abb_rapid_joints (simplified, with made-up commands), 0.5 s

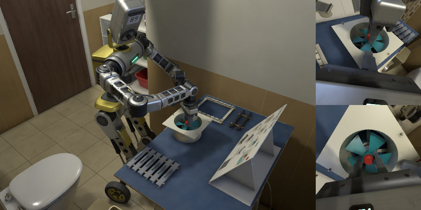R joints 84 35 -88 92 -95 89 -165, 479 -150 924, 0 0 -100, -66 75 0, 37. L joints 39 23 -54 114 -135 58 4, 436 -68 944, 38 -73 -56, -89 -46 0, 0. Torso joints 414. Base. Camera 722 -1214 1810, -30 76 -58, 94 35 -1
T_ROB_R: MoveAbsJ [84.0,35.3,-88.1,91.7,-95.1,88.7,-164.8], v10, fine, tool0;
T_ROB_R: g_MoveTo 36.8;
T_ROB_L: MoveAbsJ [38.9,23.0,-53.7,113.9,-135.1,58.4,4.3], v10, fine, tool0;
T_ROB_L: g_MoveTo 0.0;
Set_torso [414.0];
Set_base [0.0,0.0,0.0];

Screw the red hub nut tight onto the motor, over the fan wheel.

T_ROB_R: MoveAbsJ [83.0,35.2,-86.7,91.7,-95.9,89.7,-123.7], v20, fine, tool0;
T_ROB_R: g_MoveTo 22.8;
T_ROB_L: MoveAbsJ [38.8,22.9,-54.0,113.5,-135.0,58.7,4.3], v10, fine, tool0;
